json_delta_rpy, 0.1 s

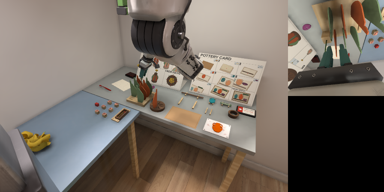R 698 455 970, -8 33 -94, -97 -24 0, 23. Base. Camera 10 -271 1452, 58 60 -55, 71 -71 -4

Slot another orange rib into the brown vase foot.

{"arm": {"position": {"x": -0.4, "y": 2.5, "z": -14.6}}}
